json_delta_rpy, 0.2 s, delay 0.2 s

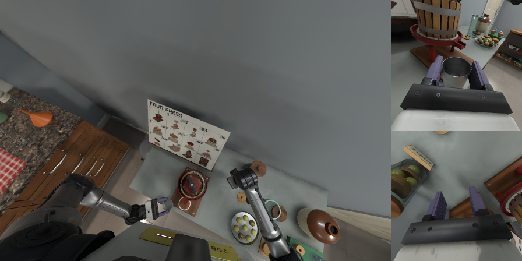R 268 -192 146, 0 0 -100, -67 75 0, 50. L 63 148 88, 44 -90 -2, -90 -44 0, 56. Base. Head 11 69. Camera 215 11 905, 36 7 -93, 19 -98 0

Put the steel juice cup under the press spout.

{"left": {"position": {"x": 12.8, "y": -17.0, "z": -5.3}, "rotation": {"roll": -0.4, "pitch": -0.1, "yaw": 2.7}, "grip": 0.48}}
